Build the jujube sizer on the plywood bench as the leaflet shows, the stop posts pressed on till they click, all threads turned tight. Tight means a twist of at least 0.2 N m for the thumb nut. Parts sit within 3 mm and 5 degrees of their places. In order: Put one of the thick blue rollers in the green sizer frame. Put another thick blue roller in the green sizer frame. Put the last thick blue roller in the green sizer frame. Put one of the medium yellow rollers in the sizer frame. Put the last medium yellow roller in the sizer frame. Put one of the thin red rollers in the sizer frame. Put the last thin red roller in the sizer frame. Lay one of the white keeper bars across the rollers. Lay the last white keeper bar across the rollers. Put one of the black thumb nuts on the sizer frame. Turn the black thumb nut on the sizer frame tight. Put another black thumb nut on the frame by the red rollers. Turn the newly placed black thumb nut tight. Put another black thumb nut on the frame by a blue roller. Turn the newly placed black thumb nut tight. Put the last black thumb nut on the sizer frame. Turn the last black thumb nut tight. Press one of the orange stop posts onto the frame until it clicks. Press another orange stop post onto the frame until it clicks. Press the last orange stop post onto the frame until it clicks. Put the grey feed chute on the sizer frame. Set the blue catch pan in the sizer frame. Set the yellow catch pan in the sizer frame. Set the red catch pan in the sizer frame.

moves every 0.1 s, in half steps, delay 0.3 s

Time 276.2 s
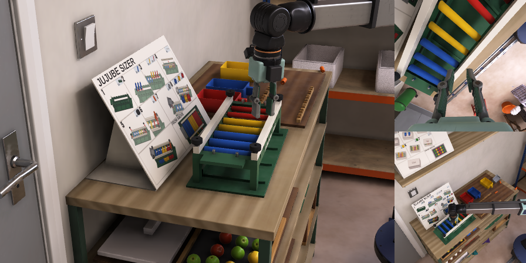C524 R541630582497600503588502547027e564575593

R534500645504438501500
R534500645503436503500
R532500644503436503500
R532500644502436505500
R534502645502438505500
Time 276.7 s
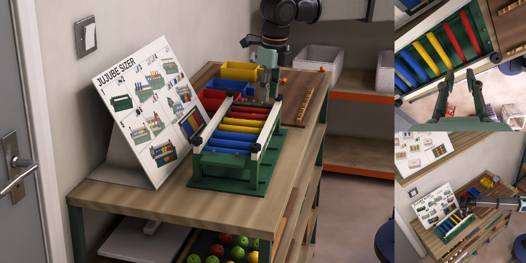C524 R547631610494600504561501579027e573576619

R534506645502438505500
R535512643502438505500
R533516642503438503500
R533520642502438505500
R533524642502438505500
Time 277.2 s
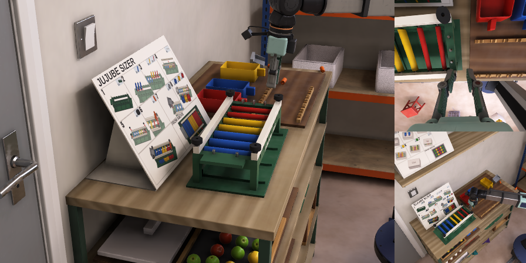C524 R554631639489599501523501597027e584577646

R533526642502438505500
R533526642500438504500
R534526640500438504500
R534526640500438504500
R535526641499438504500
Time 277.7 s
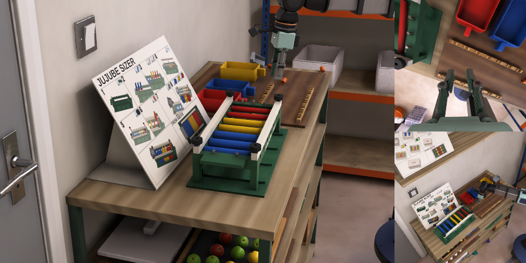C524 R560636667487599497481501598027e592581672

R535526641499436504500
R535526643499436504500
R534526640499438504500
R534526640499438504500
R534526640499438504500
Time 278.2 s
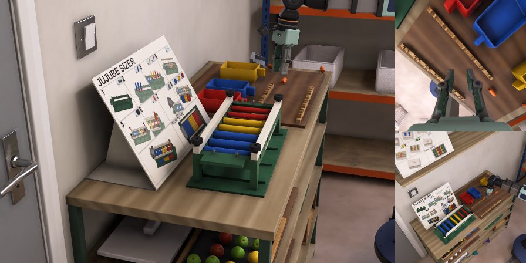C524 R567641694487599489442501581027e599585698

R534528638499438504500
R531528629499444504500
R528530610499452502500
R520534580499466502500
R512536549500478500500
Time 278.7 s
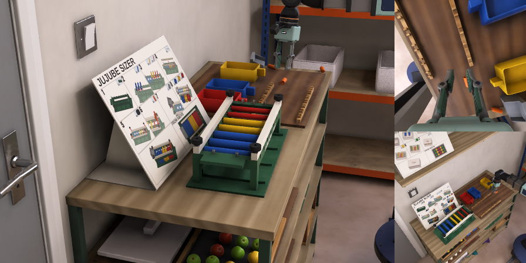C524 R573646721490598483414500551027e603590724

R506536525500488500500
R502530511
R500522504
hold
hold
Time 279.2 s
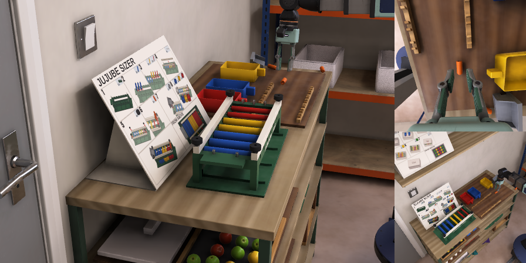C524 R576653732492598480407500536027e603596734

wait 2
R501506498
R503516499
R503528499
R503538499
R503538499
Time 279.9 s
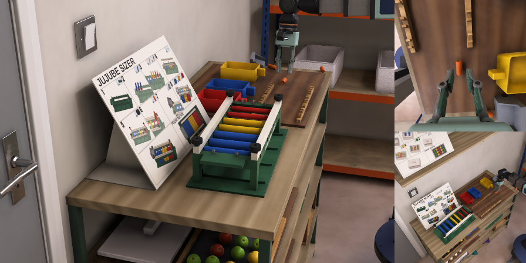C524 R576655732492598481407500536027e603597734

R503530499
R503518499
R501510498
hold
R500502500500500500473
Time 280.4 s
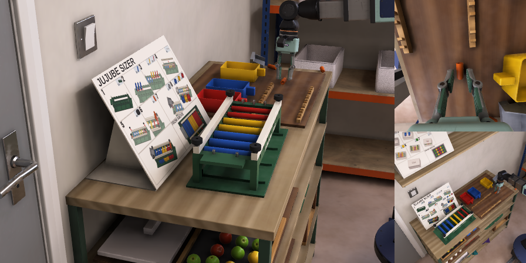C524 R576661732492598481407500536027e604602734

R500500500
hold
hold
hold
hold
